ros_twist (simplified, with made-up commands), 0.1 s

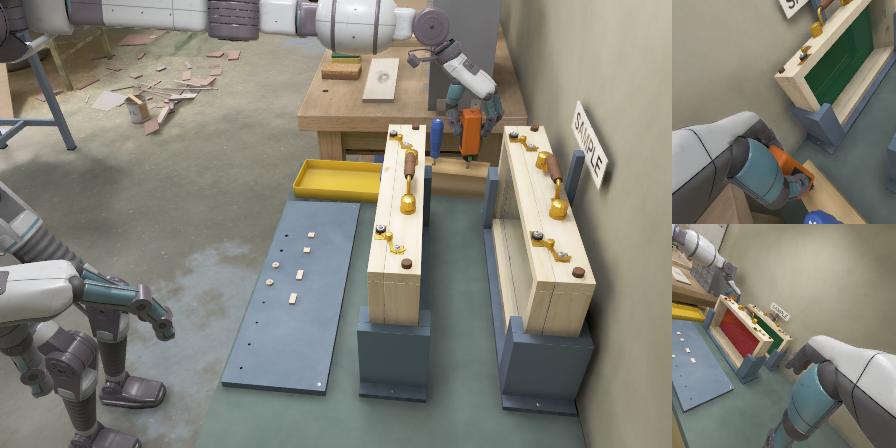R 620 -516 346, 25 15 -96, 84 46 29, 119, tips 21 -14 152, 30 130 154, 6 130 155. L 1063 339 169, 4 6 -100, -93 38 -1, 33, tips 44 -34 152, 25 -92 155, 6 -81 152. Base. Camera 954 -828 783, -16 77 -62, 99 15 -6

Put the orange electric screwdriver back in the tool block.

right_twist: {linear: {x: 0.000, y: 0.000, z: 0.000}, angular: {x: 0.00, y: 0.00, z: 0.00}}
right_gripper: {position: 0.119}
right_thumb: {thumb_x: 0.000, thumb_y: 0.000, thumb_z: 0.000}
right_index: {index_x: 0.000, index_y: 0.000, index_z: 0.000}
right_middle: {middle_x: 0.000, middle_y: 0.000, middle_z: 0.000}
left_twist: {linear: {x: 0.000, y: 0.000, z: 0.000}, angular: {x: 0.00, y: 0.00, z: 0.00}}
left_gripper: {position: 0.041}
left_thumb: {thumb_x: -0.037, thumb_y: 0.057, thumb_z: 0.006}
left_index: {index_x: 0.005, index_y: -0.031, index_z: 0.000}
left_middle: {middle_x: 0.000, middle_y: -0.053, middle_z: 0.005}
cmd_vel: {linear: {x: 0.000, y: 0.000}, angular: {z: 0.00}}
